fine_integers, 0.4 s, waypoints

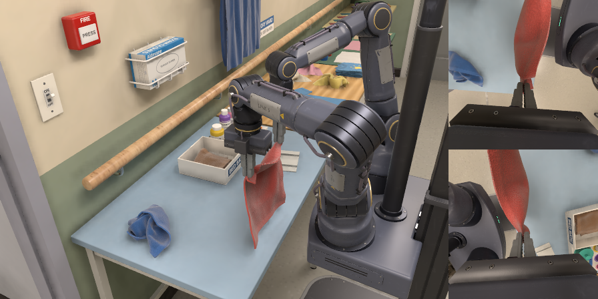R 304 62 264, 0 0 -100, 100 -8 0, 3. L 296 262 265, 0 0 -100, -100 -8 0, 3. Base. Camera -128 1002 830, 48 -72 -50, -84 -53 -4
30389,6231,26425,-23068,-21314,-79,342,29583,26191,26529,-23041,21295,16,292,0,0,0

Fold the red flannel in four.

29928,578,26816,-22578,-21796,-77,0,29349,20908,26965,-22644,21793,-58,0,-2,3,0
